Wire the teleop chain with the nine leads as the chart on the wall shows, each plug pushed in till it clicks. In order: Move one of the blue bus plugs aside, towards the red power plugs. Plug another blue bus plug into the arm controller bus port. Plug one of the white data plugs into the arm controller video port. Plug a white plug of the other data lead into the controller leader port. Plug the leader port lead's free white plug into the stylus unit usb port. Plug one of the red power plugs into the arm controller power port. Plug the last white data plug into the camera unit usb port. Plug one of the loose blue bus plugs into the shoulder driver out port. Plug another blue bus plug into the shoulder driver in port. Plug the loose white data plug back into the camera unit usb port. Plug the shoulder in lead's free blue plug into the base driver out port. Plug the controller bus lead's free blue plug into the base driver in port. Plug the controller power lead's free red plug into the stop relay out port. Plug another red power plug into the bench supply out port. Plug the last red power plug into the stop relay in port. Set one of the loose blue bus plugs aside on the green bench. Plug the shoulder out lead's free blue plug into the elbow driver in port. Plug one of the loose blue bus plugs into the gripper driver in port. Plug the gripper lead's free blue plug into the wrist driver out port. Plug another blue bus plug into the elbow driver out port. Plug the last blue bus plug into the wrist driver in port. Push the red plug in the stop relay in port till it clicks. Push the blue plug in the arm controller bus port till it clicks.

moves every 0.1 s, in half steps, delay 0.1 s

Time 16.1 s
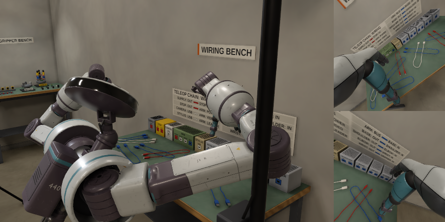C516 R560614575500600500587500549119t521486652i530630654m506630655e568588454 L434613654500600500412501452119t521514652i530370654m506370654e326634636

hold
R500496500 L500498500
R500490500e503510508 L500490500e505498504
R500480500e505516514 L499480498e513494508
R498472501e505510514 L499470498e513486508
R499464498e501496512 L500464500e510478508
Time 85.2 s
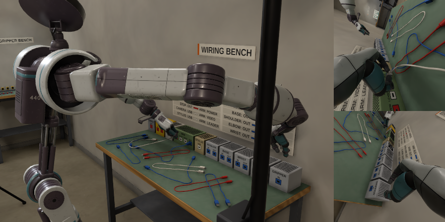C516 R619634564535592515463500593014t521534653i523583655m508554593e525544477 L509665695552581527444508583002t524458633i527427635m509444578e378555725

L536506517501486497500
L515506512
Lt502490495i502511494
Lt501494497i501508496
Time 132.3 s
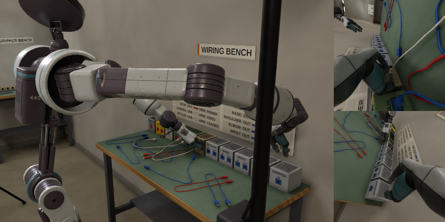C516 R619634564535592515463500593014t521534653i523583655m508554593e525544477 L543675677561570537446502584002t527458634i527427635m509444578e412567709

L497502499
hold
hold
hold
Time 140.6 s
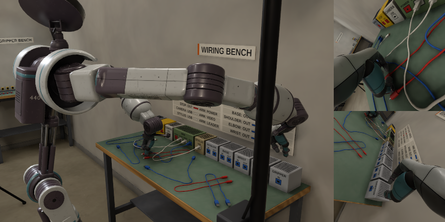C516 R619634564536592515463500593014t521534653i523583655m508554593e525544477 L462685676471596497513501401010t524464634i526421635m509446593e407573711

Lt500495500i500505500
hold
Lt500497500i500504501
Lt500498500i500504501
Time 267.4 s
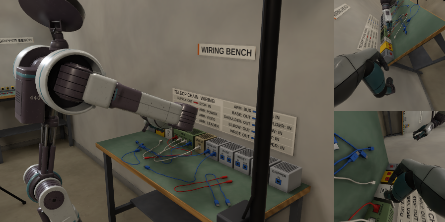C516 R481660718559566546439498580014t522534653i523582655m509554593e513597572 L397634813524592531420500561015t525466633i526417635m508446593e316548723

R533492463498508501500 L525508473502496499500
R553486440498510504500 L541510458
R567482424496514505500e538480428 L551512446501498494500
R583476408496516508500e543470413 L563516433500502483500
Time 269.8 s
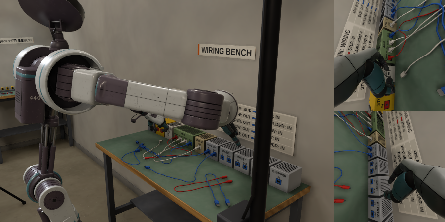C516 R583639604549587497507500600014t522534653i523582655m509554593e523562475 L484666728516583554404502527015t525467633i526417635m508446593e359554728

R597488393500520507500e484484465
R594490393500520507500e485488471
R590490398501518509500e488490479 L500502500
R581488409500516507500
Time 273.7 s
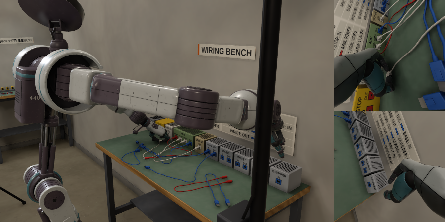C516 R619635564537592488532500595014t522534653i523582655m509554593e518558464 L486684728516583553403502526006t524460633i526422635m509446593e363569725

Lt500498500i501505500
Lt500498500i501505500
Lt500500499i500502499m500500499
Lt501495497i501505497m500500496
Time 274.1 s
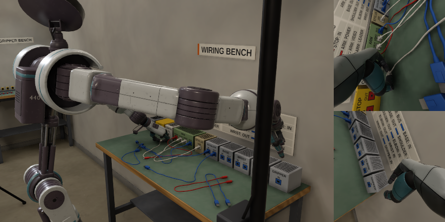C516 R619635564537592488532500595014t522534653i523582655m509554593e518558464 L486684728516583553403502526003t524459634i527425636m509446593e363568725

Lt502491495i502509495
L498502501t501490495i502510495m500500496
L498496501t501489495i502511495m500500496
L498492501t501489496m500500496
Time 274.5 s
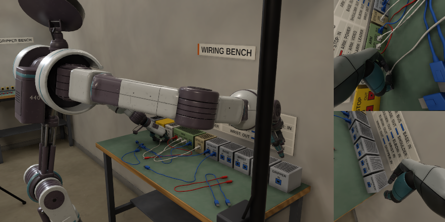C516 R619635564537592488532500595014t522534653i523582655m509554593e518558464 L486684728516583553403502526001t524457632i527426634m509445588e363569725

L500482500t501491497i501510496m500500496
L500476500t501495498i501506497m500500496
L500472500500498500500t501496499i501505498m500500496
L500474500m500500496
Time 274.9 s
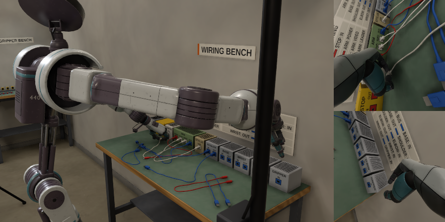C516 R619634564537592488532500595014t522534653i523582655m509554593e518558464 L485680728516583554403502526001t524457632i527426635m509445583e362566726

L499480498m500500497
L500484500m500499497
hold
hold
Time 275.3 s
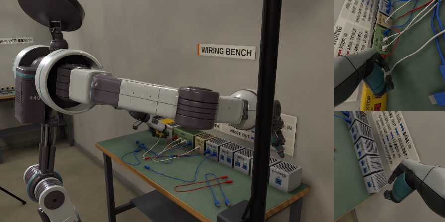C516 R619635564537592488532500595014t522534653i523582655m509554593e518558464 L485676728515583554403502525002t524458633i527426635m509445579e361564726

hold
hold
L501482502500508500500
L503468505500518500500
L503460508500532500500t501495498
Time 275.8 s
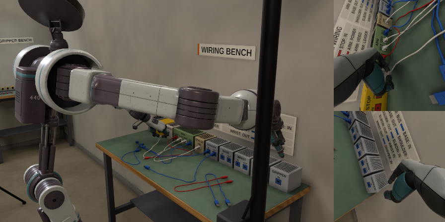C516 R619635564537592488532500595014t522534653i523582655m509554593e518558464 L485676728516583553404502527002t524458633i527426635m509444578e361562727

L500470507500544500500t501494497i501506497
L501474509499552498500t501493497i501508497
L502480511497556499500t501491496i501509496
L502484511497552499500t501490496i502510495
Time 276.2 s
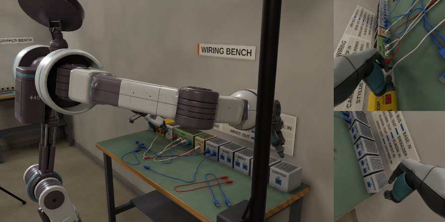C516 R619635564537592488532500595014t522534653i523582655m509554593e518558464 L486669729531582548415502552002t525458633i527426635m509444578e359553727

L505488511498544501500t501489495i502511494
L508498512498532501500
L513504513498520501500t502488495i502512494e528498498
L508506509498510501500e516506499
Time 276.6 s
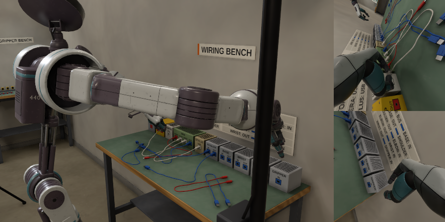C516 R619635564537592488532500595014t522534653i523582655m509554593e518558464 L488666731545582535435502576002t524458633i527426635m509444578e365545727

R500500500 Lt501492497i501509496
R502494499500500500500 Lt501493497i501508496
R499500498 Lt501495498i501506497
hold
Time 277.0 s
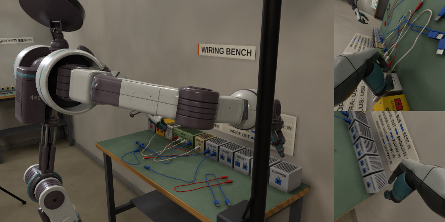C516 R619634564537592488532500595014t522534653i523582655m509554593e518558464 L489666732546583533439503579002t524458633i527426635m509444578e367546727

hold
L503500501
L503502501
L501500502
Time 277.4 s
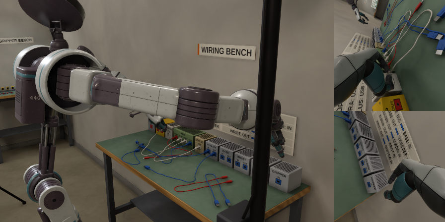C516 R619635564537592487532500595014t522534653i523582655m509554593e518558464 L489667732546583533439503579002t524458633i527426635m509444578e367546727

hold
hold
hold
L504514502502500499500
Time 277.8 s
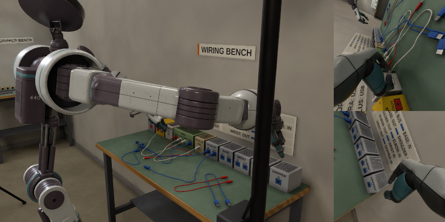C516 R619635564537592487532500595014t522534653i523582655m509554593e518558464 L489667732546583533439503579002t524458633i527426635m509444578e367546727

L508528502501502497500
L509538503501502497500
L512532507499502496500
L513524508
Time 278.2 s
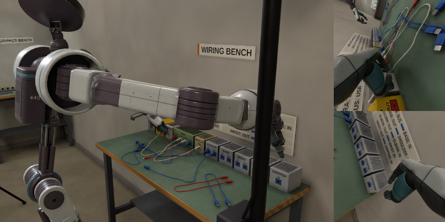C516 R619635564537592487532500595014t522534653i523582655m509554593e518558464 L491672733547582532439503580002t524458633i527426635m509444578e368551727

L510516508
L509506503
hold
hold
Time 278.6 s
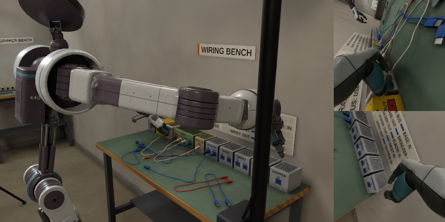C516 R619634564537592487532500595014t522534653i523582655m509554593e518558464 L493675734548582532440504580002t524458633i527426635m509444578e370556726

hold
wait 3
L497500499
hold
hold
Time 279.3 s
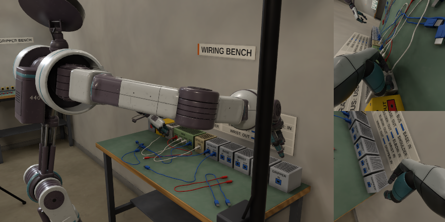C516 R619635564537592487532500595014t522534653i523582655m509554593e518558464 L493675734548582532440504580002t524458633i527426635m509444578e370556726

hold
Lt501494498i501507497m500500501
L504500502t501491496i502510495
L508500504t501490496
L509500506i502511495
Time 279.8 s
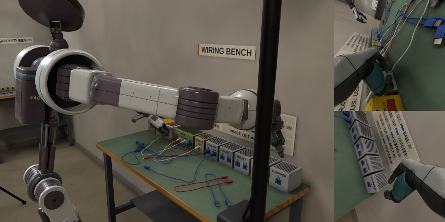C516 R619635564537592487532500595014t522534653i523582655m509554593e518558464 L493675734548581532440504580002t524458633i527426635m509444579e370556726

L508500504m500500499
L505500504
L504500502
L502502503
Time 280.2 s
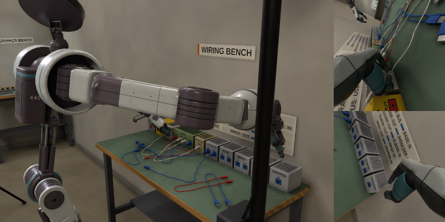C516 R619635564537592487532500595014t522534653i523582655m509554593e518558464 L495675735548582532440504580002t524458633i527427636m509444579e371556726

L502504503
L502506503t501489495i502512493
Lt502486494i503514492
L504504502500502500500t502488495i503512493
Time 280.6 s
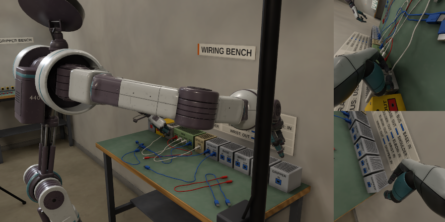C516 R619634564537592487532500595014t522534653i523582655m509554593e518558464 L495675735548581532440504580002t524458633i527427636m509444578e372557726

L504502502500504500500t502486494i503514492
L505502504502506499500t502484493i502516491
L508500504505506497500t502482492i502518490
L509500506506506494500t503479490i504519489
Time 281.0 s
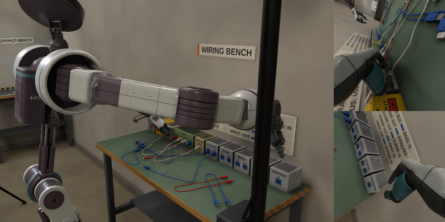C516 R619635564537592487532500595014t522534653i523582655m509554593e518558464 L495676735549581531442504581002t525458633i527427635m509444578e372557726

L510500508504504492500t503477488i504521487
L511502505504506492500
L513500508506506494500
L514500510506504494500
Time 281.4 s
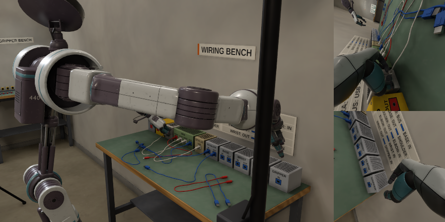C516 R619634564537592487532500595014t522534653i523582655m509554593e518558464 L496676736554578532445504583002t525458633i527427635m509444578e370560726

L518500512503502493500
L519500514502502496500
L520500515
hold
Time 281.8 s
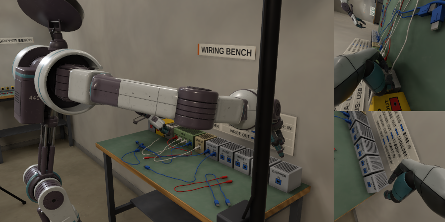C516 R619634564537592488531500595014t522534653i523582655m509554593e518558464 L496675736557575533447503585002t527458633i527427635m509444578e368563726

hold
hold
hold
L508502504
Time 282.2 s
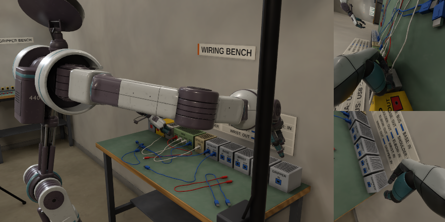C516 R619634564537592488532500595014t522534653i523582655m509554593e518558464 L497675737557575533447503585002t528458633i527427635m509444578e369562726

L503502501
L501502497
L497502495
hold
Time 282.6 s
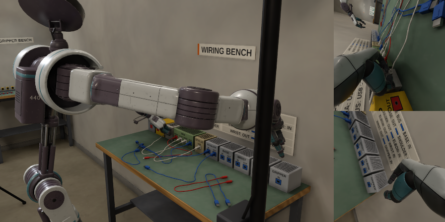C516 R619634564537592487532500595014t522534653i523582655m509554593e518558464 L497675737557575533447503585002t527458633i527427635m509444578e368562726

L498502497
hold
hold
Lt500488494i502511494
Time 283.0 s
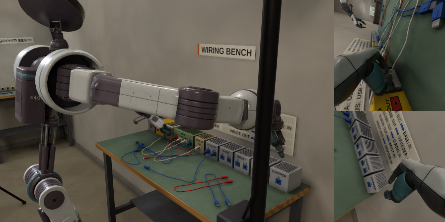C516 R619635564537592487532500595014t522534653i523582655m509554593e518558464 L497675737557575533447503585002t526458633i527427636m509444578e368563726

Lt501500500i500501500
Lt500501500i500499500
hold
Lt500501500i500499499
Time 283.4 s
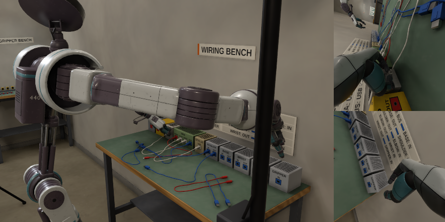C516 R619635564537592487532500595014t522534653i523582655m509554593e518558464 L497676736557575533447503585003t526459634i527426636m509444578e368563726

Lt500501500
Lt500505500i499495500m500500501
Lt500509499i499491499m500501507
Lt499507500i499493500m500502509
Lt499502500m500502509
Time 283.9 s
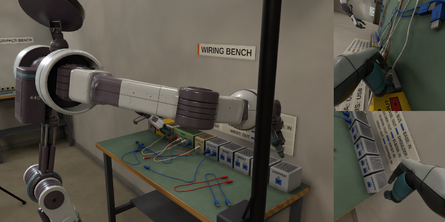C516 R619635564537592487532500595014t522534653i523582655m509554593e518558464 L497676736557575533447503585011t526464633i526420635m509445580e368563726

Lm500500507
Lt499499500m500499505
L494494494
L484482487m500500502
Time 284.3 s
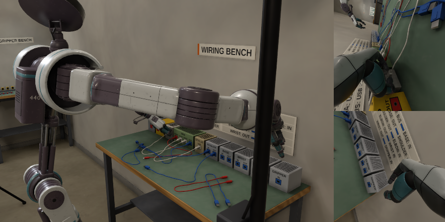C516 R619635564537592487532500595014t522534653i523582655m509554593e518558464 L497676736557575533447503585015t525466633i526417635m509446591e368563726

L471472479m500500501
L463464474
L463466474
L472474480
